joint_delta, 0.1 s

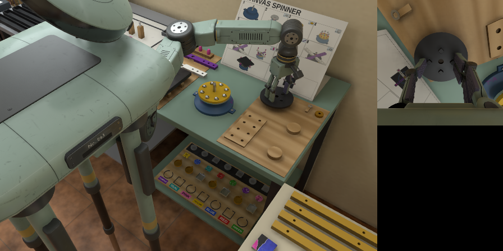R joints -21 101 85 86 79 96 49, 744 -219 41, 0 0 -100, -90 43 0, 62. Torso joints 617. Base. Camera -212 -548 836, 55 44 -71, 61 -79 -1

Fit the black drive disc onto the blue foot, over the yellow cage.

R485518479511482518513487 B500500500
